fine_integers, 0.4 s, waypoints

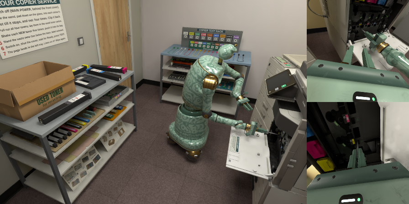R 667 -199 601, 100 1 -2, -2 0 -100, 4. L 529 -9 675, 73 -59 -35, -63 -78 0, 28. Base. Camera 330 -1739 1629, -36 79 -50, 91 41 0
66749,-19929,60073,-12303,12218,-11945,362,52876,-863,67528,21762,-7703,15077,2771,0,0,0

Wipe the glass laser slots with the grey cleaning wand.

70961,-19913,59876,-12528,12434,-11808,0,52900,-865,67509,21760,-7706,15073,2771,-3,0,-2
